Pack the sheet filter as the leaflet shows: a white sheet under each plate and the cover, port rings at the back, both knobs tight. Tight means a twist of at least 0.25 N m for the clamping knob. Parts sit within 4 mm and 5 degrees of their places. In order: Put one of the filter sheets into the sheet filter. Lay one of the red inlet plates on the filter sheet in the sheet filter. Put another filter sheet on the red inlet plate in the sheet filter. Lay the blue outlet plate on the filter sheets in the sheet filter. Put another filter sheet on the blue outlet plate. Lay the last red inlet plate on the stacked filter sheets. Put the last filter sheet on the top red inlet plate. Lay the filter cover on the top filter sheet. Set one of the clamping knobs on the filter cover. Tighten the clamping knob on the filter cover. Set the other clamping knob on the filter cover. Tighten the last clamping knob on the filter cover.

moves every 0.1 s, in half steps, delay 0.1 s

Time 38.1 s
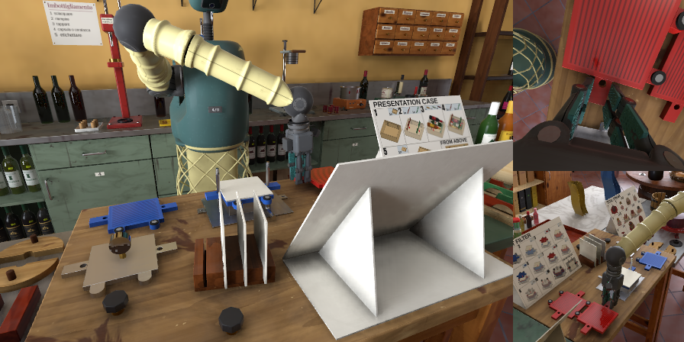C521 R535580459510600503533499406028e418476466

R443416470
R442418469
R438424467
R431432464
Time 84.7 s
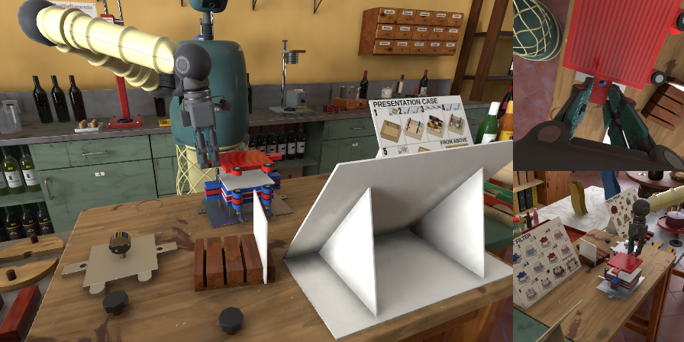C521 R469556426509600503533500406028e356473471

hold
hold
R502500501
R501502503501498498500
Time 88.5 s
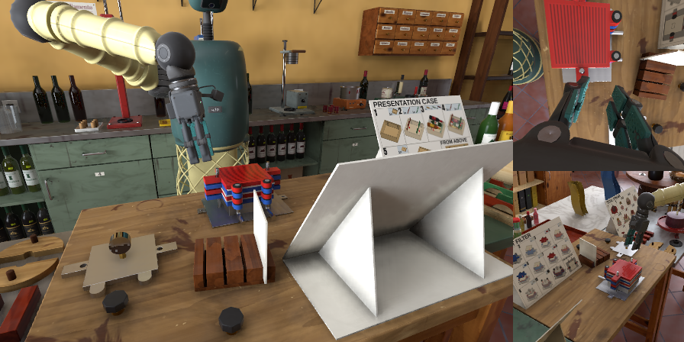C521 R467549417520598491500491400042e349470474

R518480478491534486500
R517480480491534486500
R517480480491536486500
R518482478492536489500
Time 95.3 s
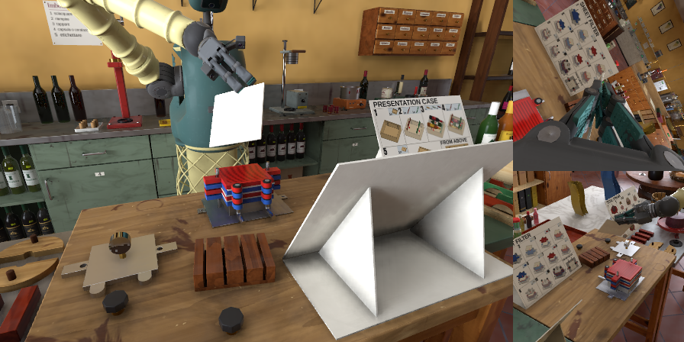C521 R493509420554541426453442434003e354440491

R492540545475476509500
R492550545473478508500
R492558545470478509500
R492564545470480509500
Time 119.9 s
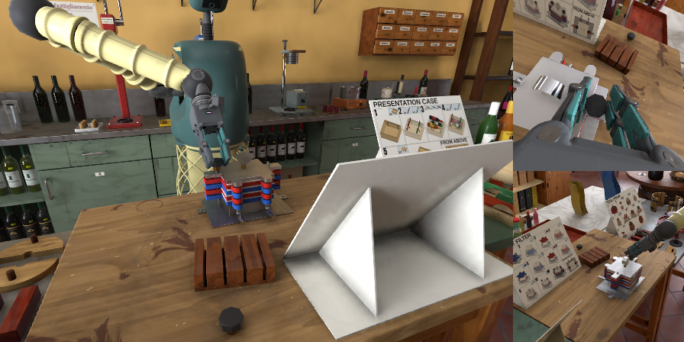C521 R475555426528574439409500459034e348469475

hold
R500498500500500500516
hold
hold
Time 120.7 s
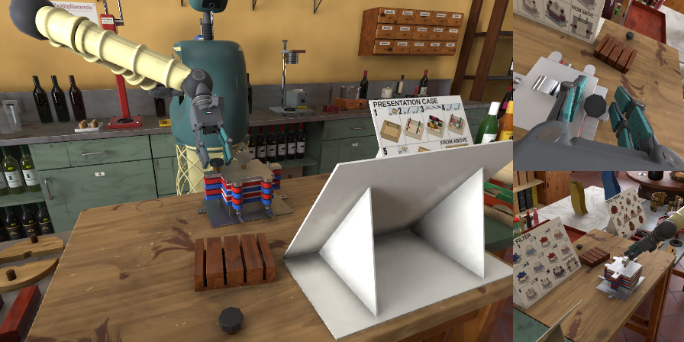C521 R475555426527574439409500459050e348469476

R501502503523500512500
R501502503529500513500
R499504502533500515500
R499504502535500516500
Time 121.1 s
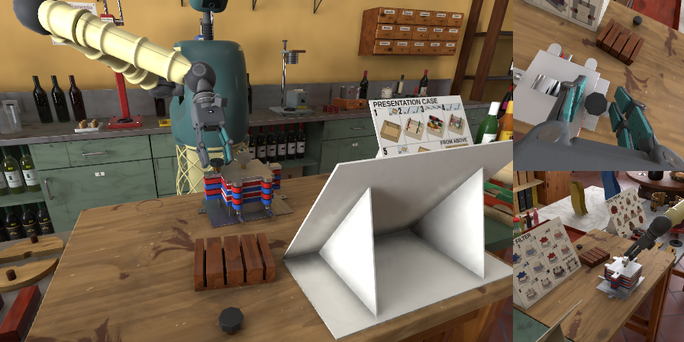C521 R475556426521585452409500459050e352466476

R501504503536500517500
R501504503536500517500
R500504504535500516500
R500502504531500514500
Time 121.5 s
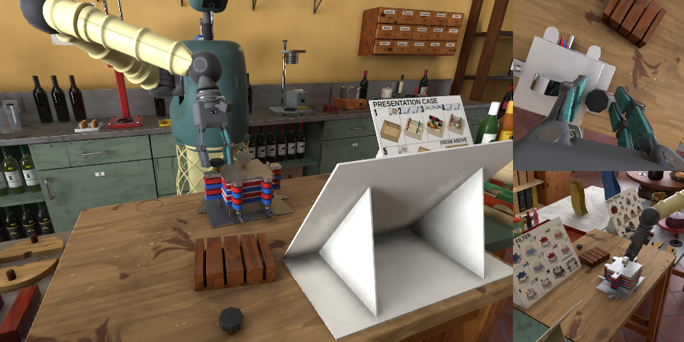C521 R475557427511597476409500459050e359466473

R501502503527500512500
R499502502521500511500
R499500502514500507500
R499500502507476504500
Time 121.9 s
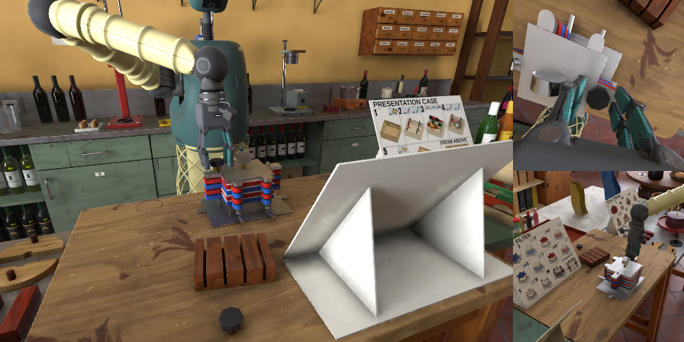C521 R475557427502600497409500459050e365469470

R500500500504436502500
R500500500502408501500e492532489
R502500501500398500500
R502502501500396500500
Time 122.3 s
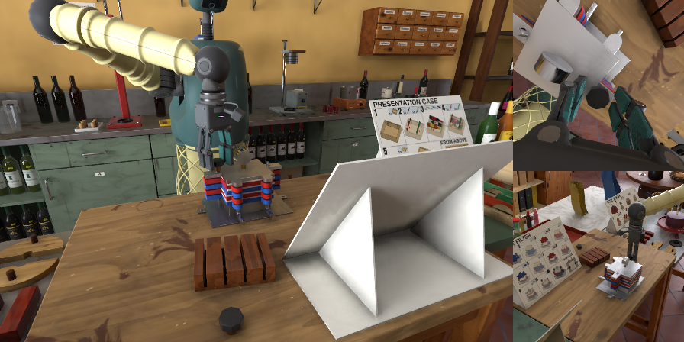C521 R475557428500600500433500426050e365473468

R502500501501396498500
R500500500501396498500
R500498500500396500500
R500500500500396500500
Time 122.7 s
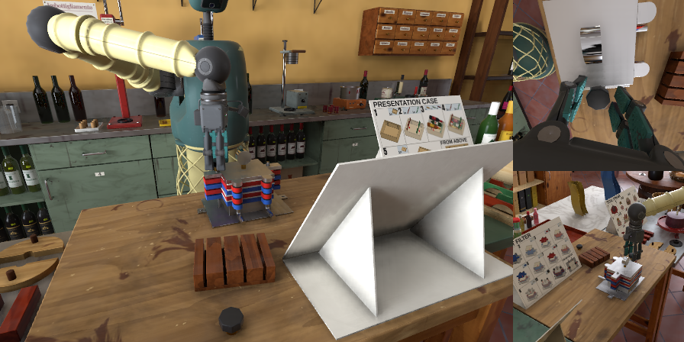C521 R475557428500600500506500400050e363479467

R502500501500396500500
R502500501502396501500e495528493
R502500501502396501500
R500502500500398500500
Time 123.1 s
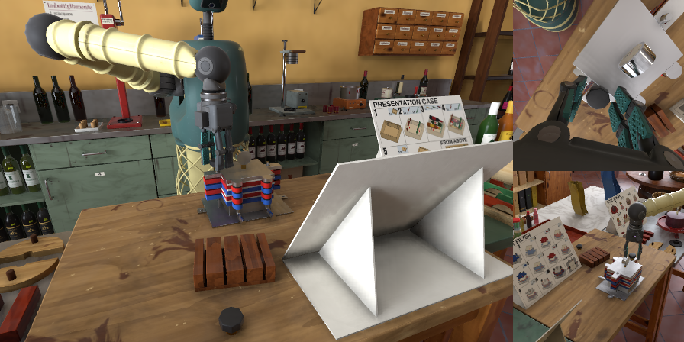C521 R475557428500600500575500434050e362484465

R500500500500398500500
R500498500502396501500
R500498500502396501500
R502502501501396498500
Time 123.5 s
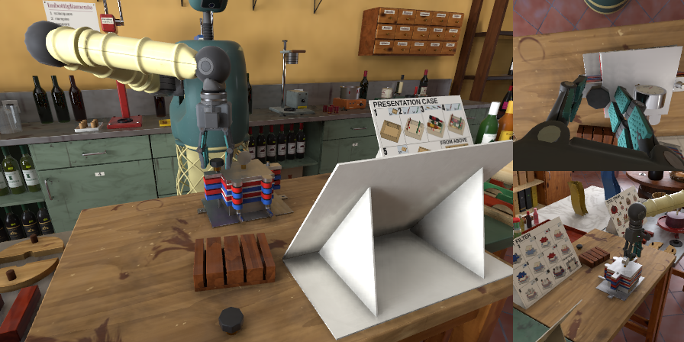C521 R475557428500600500600500506050e361488465

R502500501501396498500e496524495
R500500500500420500500
R500500500500462500500
hold
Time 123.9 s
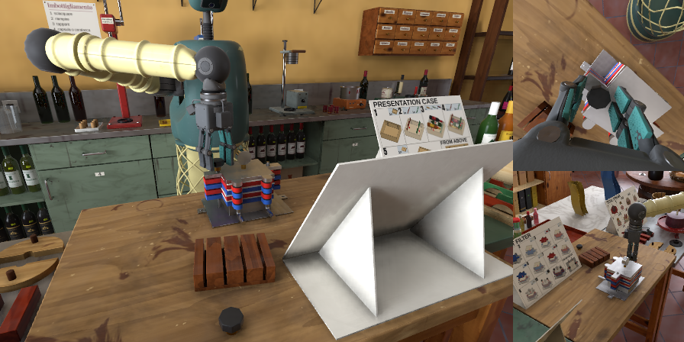C521 R475557427500600500571500570050e360492464

hold
hold
R502500501500506500460
R501500503500516500460
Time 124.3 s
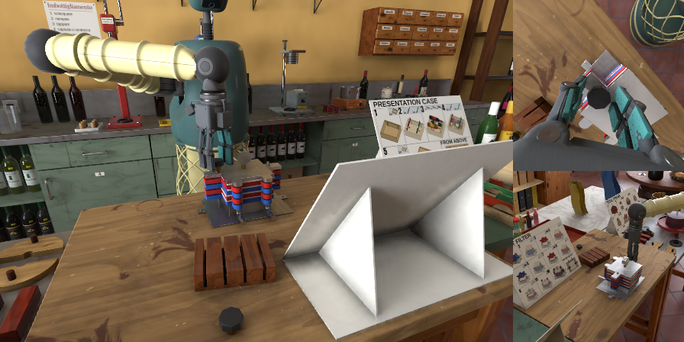C521 R475557427500600500569500573050e360492464

R499500502499550502460
R500500500499584502490
R500500500500598500490
R499500502499600502490e503484504
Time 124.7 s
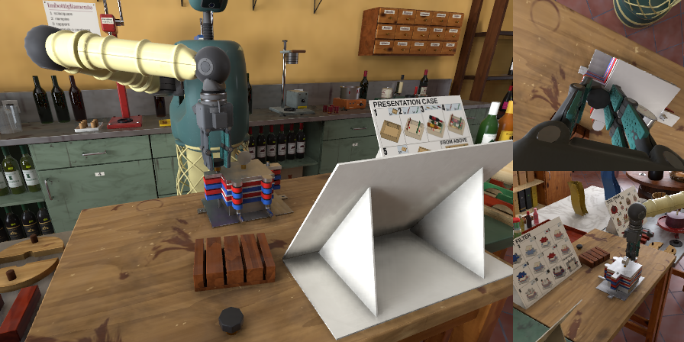C521 R475557428500600500594500535033e360490464

R499500502499600502500
R499500502499600502500
R499500502499600502500
R499500502499602502500e505484503
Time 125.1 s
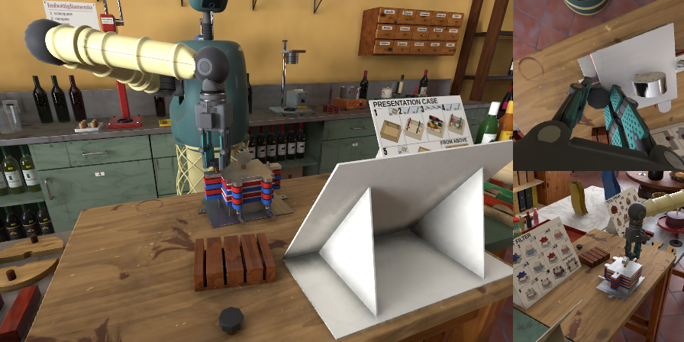C521 R474557428501600500592499462033e361486465

R500500500499602502500
R500500500499602502500
R500500500499604502500
R500500500499606502500
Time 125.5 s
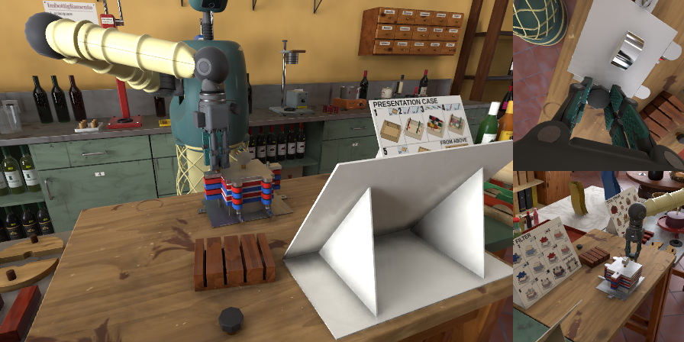C521 R474558428501600500539500408033e362482466

R500500500499606502500e509478505
R500500500499606502500
R500500500499606502500
R500500500499606502500
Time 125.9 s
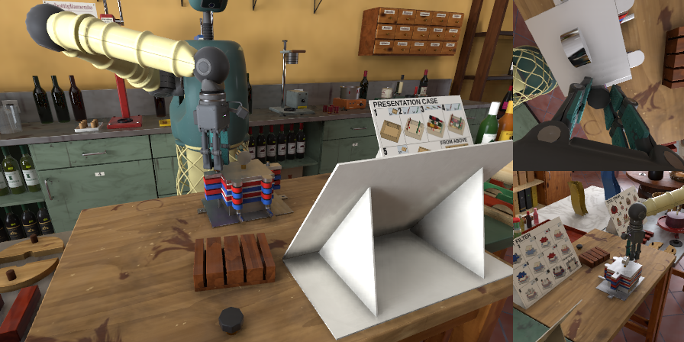C521 R474558428501600500461500408033e363477467

R500500500501604503500
R500500500501604503500
R500500500499606502500e514474507
R498500499499606502500
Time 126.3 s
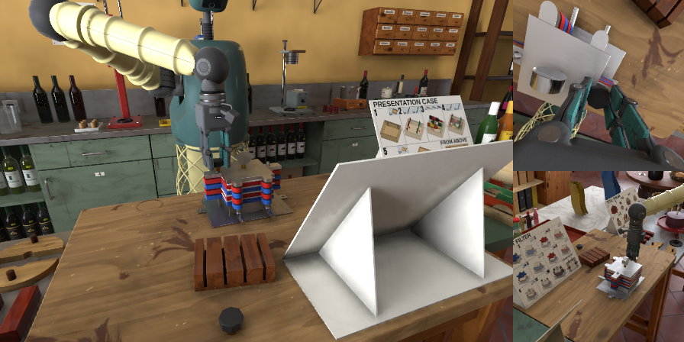C521 R475558428501600500407501463033e365471469

R498498499499606502500
R498498499498606504500
R498498499498606504500
R498498499500606504500
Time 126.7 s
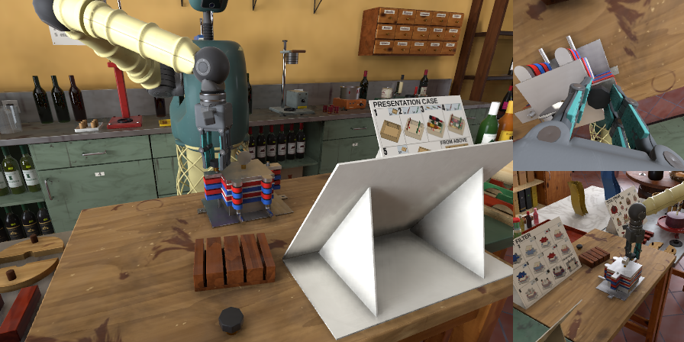C521 R475558428501600500409501541033e368464471

R498498499501604503500
R496498498500606504500
R496498498500610504500e530462516
R496498498501590503500
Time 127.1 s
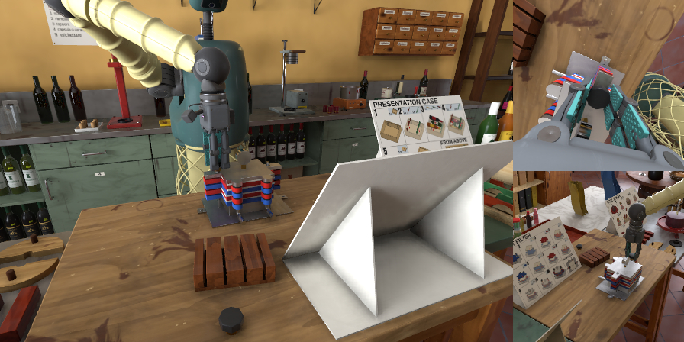C521 R475558428501600500466501594033e373455475

R496498498501546503500
hold
hold
R496498498501492503514
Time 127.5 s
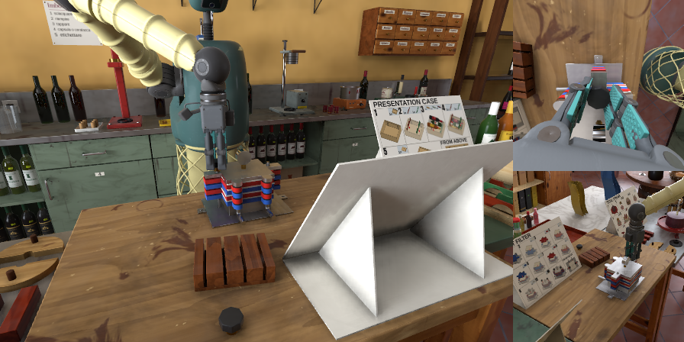C521 R475558428501600500496500600032e375452477

R496498498501480503500
R498498499502444501500
R501500503502408501500
R502500501500394500500
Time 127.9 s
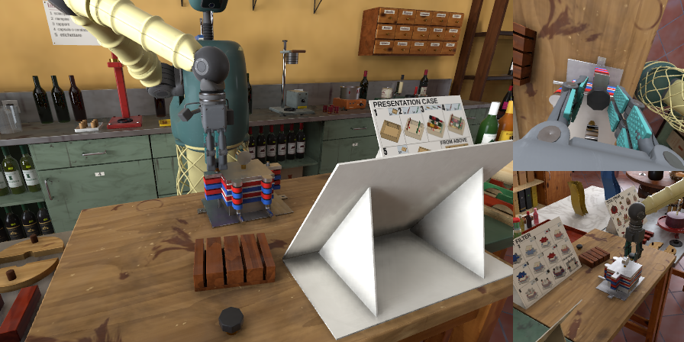C521 R474557428500600500467500595047e374454476

R502500501500394500500
R502500501500394500500
R502502501502394501500
R500500500502394501500
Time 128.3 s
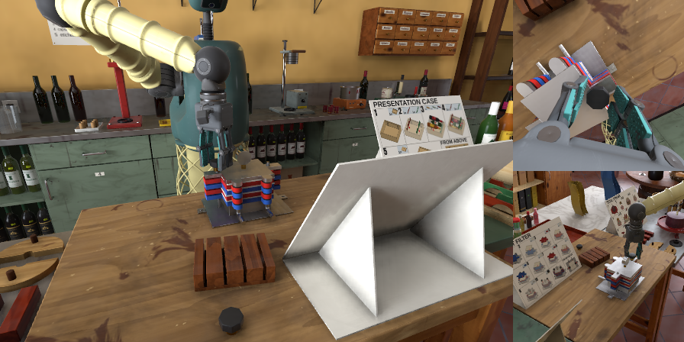C521 R475557428500600500409500542047e369462472

R500500500501394498500
R501500503501396498500
R502500501500396500500e486536488
R502500501500394500500
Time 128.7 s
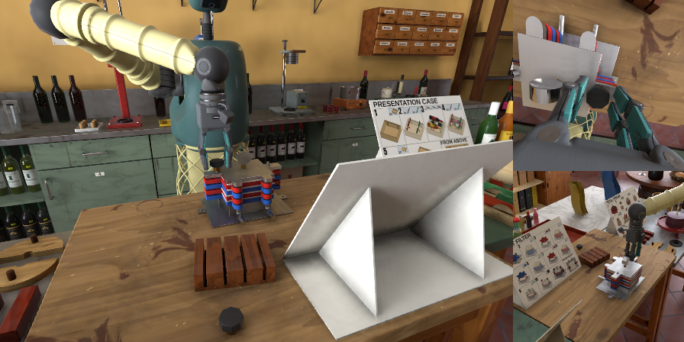C521 R474557428500600500407500464047e366469470

R502500501502394501500
R500500500502396501500
R500500500501396498500
R500500500501396498500
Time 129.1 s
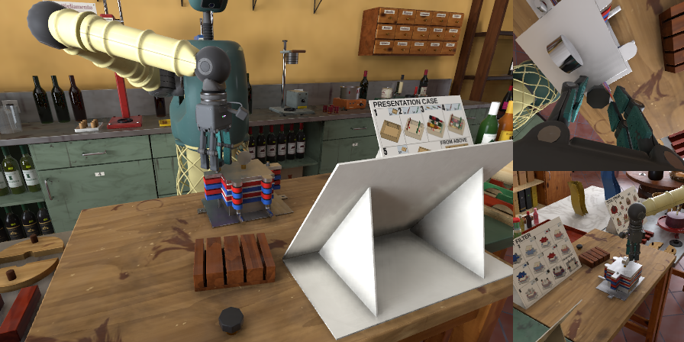C521 R475557428500600500460500408047e364475468

R500500500502394501500
R502500501502394501500
R504500502500396500500e495528493
R502500501500396500500
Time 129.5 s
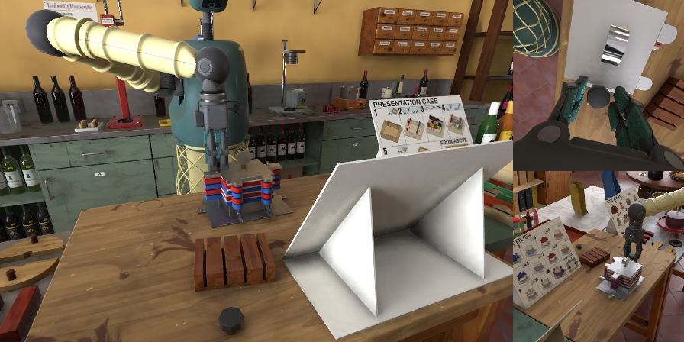C521 R475557428500600500538500408047e362481466

R499500502502396501500
R500500500501398498500
R502500501501400498500
R500500500502400501500
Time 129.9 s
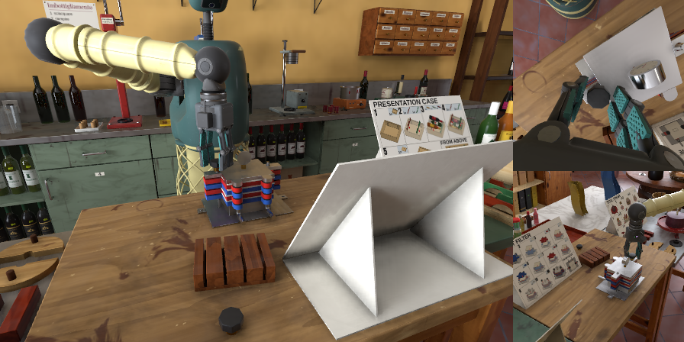C521 R474558428500600500592499461047e361485465

R500498500500400500500
R502500501500400500500e496522495
R502500501500400500500
R502500501502400501500
